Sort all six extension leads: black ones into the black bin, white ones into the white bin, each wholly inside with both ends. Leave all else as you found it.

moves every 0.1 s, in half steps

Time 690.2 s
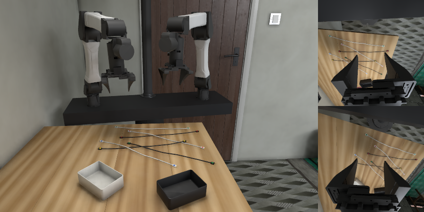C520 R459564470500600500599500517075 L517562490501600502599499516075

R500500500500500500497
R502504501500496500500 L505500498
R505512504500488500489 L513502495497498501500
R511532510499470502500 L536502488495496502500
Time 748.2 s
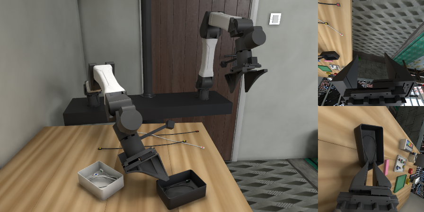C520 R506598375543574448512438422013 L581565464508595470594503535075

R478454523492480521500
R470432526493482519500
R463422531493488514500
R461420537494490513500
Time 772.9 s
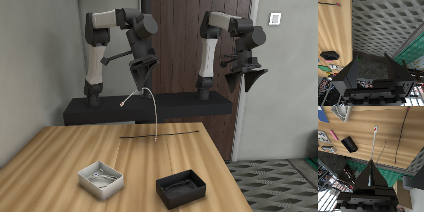C520 R482551436531588464516532593001 L581565464508595470594503535075

R424454431470498493500
R408454423469502494500
R395454417469504496500
R391456413467506500500
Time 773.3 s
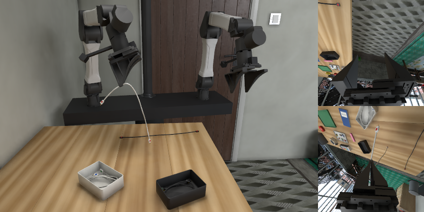C520 R466543423533579449518548586001 L581565464508595470594503535075

R398460412466504502500
R411464412467502504500
R426470414467500504500
R439472418468498507500
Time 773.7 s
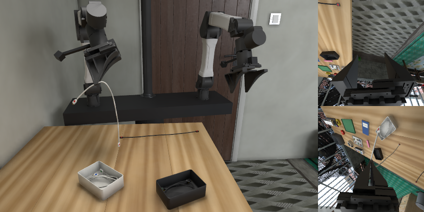C520 R452538407530569434518564575001 L581565464508595470594503535075

R454478425470498508500
R464482430472496509500
R472488438474496508500
R475496446479496508500
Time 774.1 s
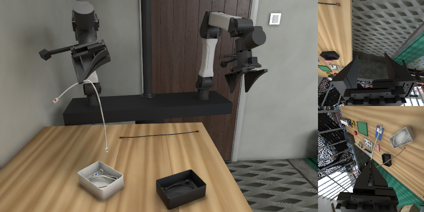C520 R445534396528558424513577563001 L581565464508595470594503535075

R475500455483498508500
R478502463488498507500
R482502474491500505500
R489502481494500504500
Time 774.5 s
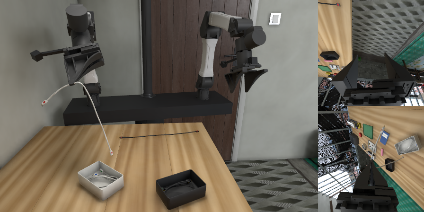C520 R441534390526553419510582557001 L581565464508595470594503535075

R494502488
hold
hold
hold
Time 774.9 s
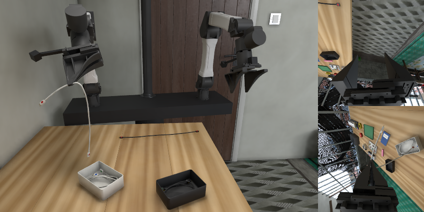C520 R441534390526553419510582556001 L581565464508595470594503535075

hold
hold
hold
hold
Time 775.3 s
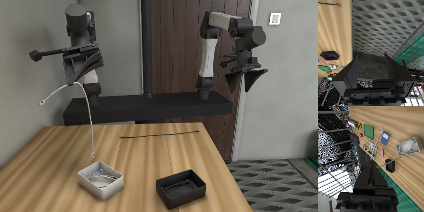C520 R441534390526553419510582556001 L581565464508595470594503535075

hold
hold
hold
hold
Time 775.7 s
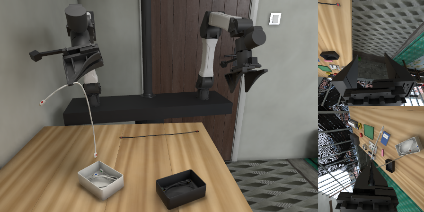C520 R441534390526553419510582556001 L581565464508595470594503535075

hold
hold
hold
hold
hold
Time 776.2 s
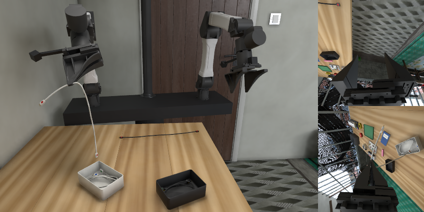C520 R441534390526553419510582556001 L581565464508595470594503535075

R491512500503496504500
R484524506508492506500
R484538530521486508500
R489548552530482507500
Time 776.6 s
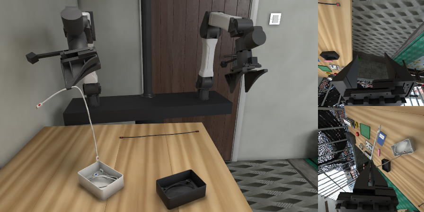C520 R439537391528557423505580560001 L581565464508595470594503535075

R501554564534482503500
R511554561532488493500
R523550540526498482500
R534548521521508470500
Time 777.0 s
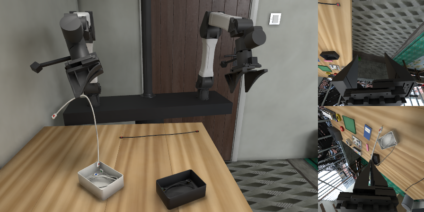C520 R441546400535570437502567575001 L581565464508595470594503535075

R542546504520518463500
R549550494517526459500
R555550486518530462500
R558550485517532464500
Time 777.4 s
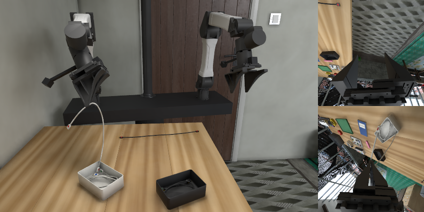C520 R450554400542566438530554579001 L581565464508595470594503535075

R554546484516534470500
R548540483515534474500
R542536482514530476500
R539530479509526476500
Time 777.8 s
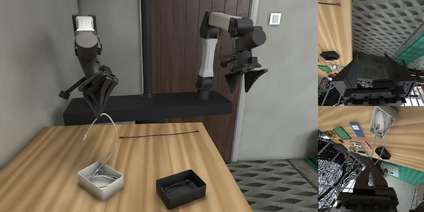C520 R458561397541565436552540575001 L581565464508595470594503535075

R533524478508518479500
R526520477505512480500
R519518474500508480500
R519520474499502479500
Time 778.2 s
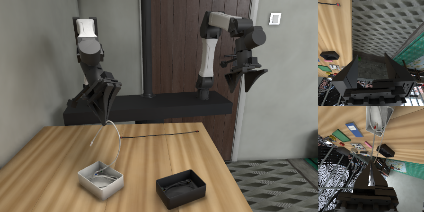C520 R462565393544562435562532572001 L581565464508595470594503535075

R515520469493498481500
R505524467491496482500
R500530467492496483500
R500532467494498484500
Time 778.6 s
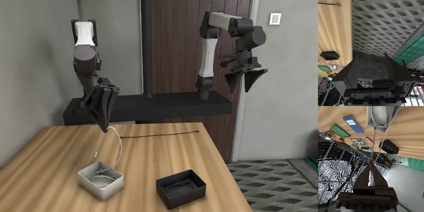C520 R463568388551553433564529571001 L581565464508595470594503535075

R499532469498500486500
R499532469502504487500
R502532468504510486500
R505532465506516483500
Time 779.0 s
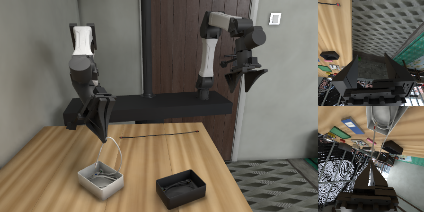C520 R463573382553550431568523569001 L581565464508595470594503535075

R507528461506522478500
R506526459507528475500
R507522457507536470500
R507520457506540468500
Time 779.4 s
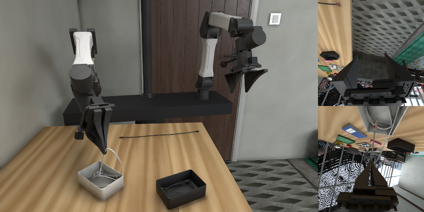C520 R465578376548545425582508557001 L581565464508595470594503535075

R508516464506542468500
R515514474507540466500
R516510481508540464500
R513508486509538462500
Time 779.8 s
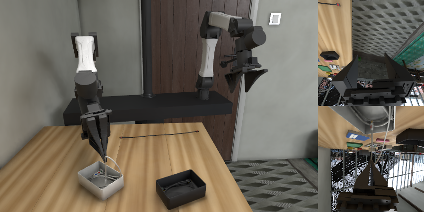C520 R466580372538541417592491538001 L581565464508595470594503535075

R506506492513534459500
R504508497516530457500
R505512504522526453500
R499516511527524448500
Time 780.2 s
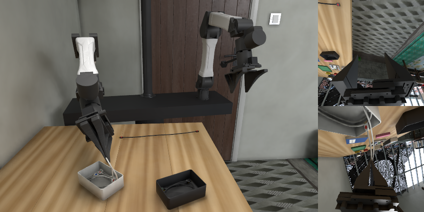C520 R467580371533539414592465519001 L581565464508595470594503535075

R488518512529524447500
R477524516530526450500
R471522519530526455500
R471520524529528456500
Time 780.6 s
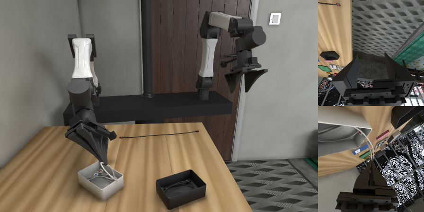C520 R464584374532545417576435494001 L581565464508595470594503535075

R472514527530530461500
R474512527530530464500
R477518531535530468500
R479526534538532471500
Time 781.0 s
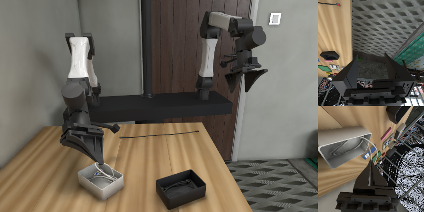C520 R459587378528554420558425469001 L581565464508595470594503535075

R482530538541532473500
R485528537544534477500
R486526535545536479500
R485522531544538481500
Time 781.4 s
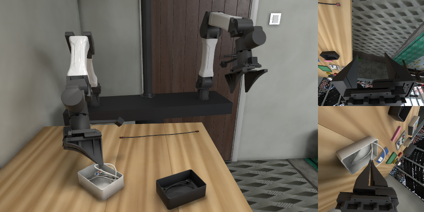C520 R458593385521571432538430439001 L581565464508595470594503535075

R485516526541540484500
R487512523538542485500
R488516521534544489500
R490522517532546493500
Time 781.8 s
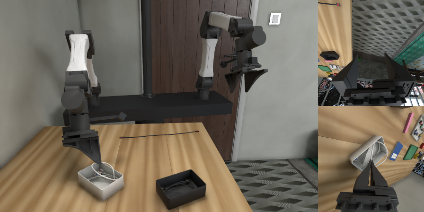C520 R455595389512583445515444419001 L581565464508595470594503535075

R491530515528546498500
R490530513522544499500
R490528511517540501500
R492522507512532503500
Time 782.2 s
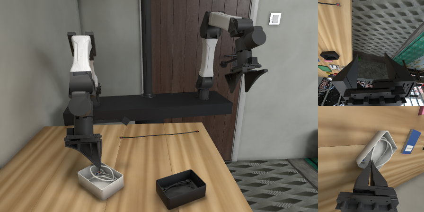C520 R453600391500589455492455411001 L581565464508595470594503535075

R496512503505520503500
R499506502504510502500
hold
hold
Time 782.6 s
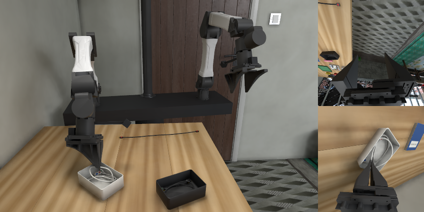C520 R453601391496590456487456411001 L581565464508595470594503535075

R502504501500500500512
hold
R504506502
hold
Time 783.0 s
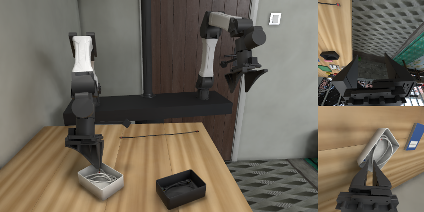C520 R453600391497590456487456411013 L581565464508595470594503535075

R503506504
hold
hold
hold
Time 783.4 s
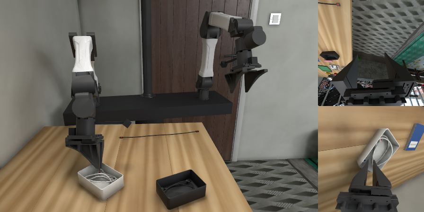C520 R453600391497590456487456411013 L581565464508595470594503535075

hold
R505502498501494503500
R509498491499486506500
R519488474498470513500
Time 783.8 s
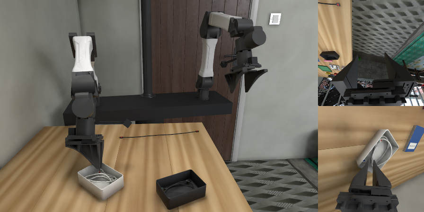C520 R454600391497590456490456411013 L581565464508595470594503535075

R528484456495454520500
R534486441493444523500
R534496437493442525500
R529506443496448522500
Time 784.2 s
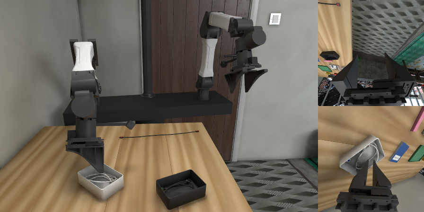C520 R459597380500587451526452416013 L581565464508595470594503535075

R523516451498458519500
R516526466498474513500
R510534478
R505534489
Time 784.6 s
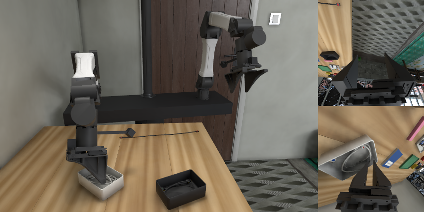C520 R461601373501586448541453422013 L581565464508595470594503535075

R504530495
R505522503
R502514505504498500487
hold
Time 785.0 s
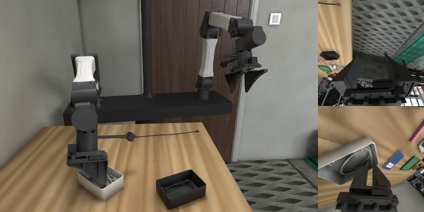C520 R461603372501586449541453422011 L581565464508595470594503535075

hold
hold
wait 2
R501500507498500499500
R499488511494498499500
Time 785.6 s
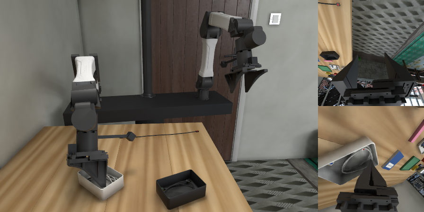C520 R462603373502586449541453422000 L581565464508595470594503535075

R496472518490490502500
R498454519488480506500
R503434517489458515500
R507420519493436525522
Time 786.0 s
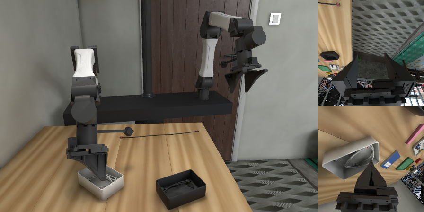C520 R461598376504583445551451429000 L581565464508595470594503535075

R513422537497422534500
R514426560500418538500
R521450583502416538500
R528472600504414539500
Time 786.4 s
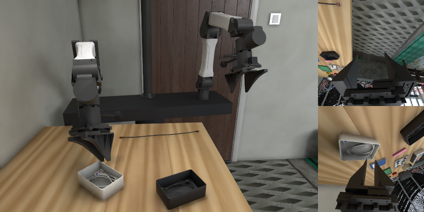C520 R463588383511585449583464457022 L581565464508595470594503535075

R534490611504414539500
R537500619506414538500
R534504624506412538500
R530506625507412537500
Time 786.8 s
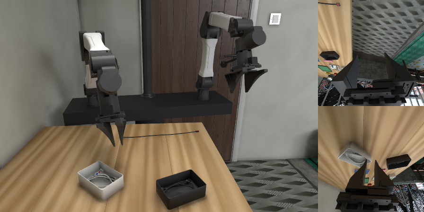C520 R470587404515590459599489511022 L581565464508595470594503535075

R528506624508412535500
R526506623508410535500
R529506622509410533500
R528508624509410533500
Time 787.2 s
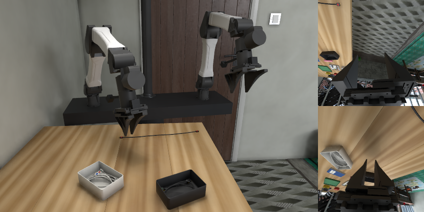C520 R474588423514594470584504555022 L581565464508595470594503535075

R527514621510408531500
R525522616510408529500
R518530606510412527500
R514536597510416525500
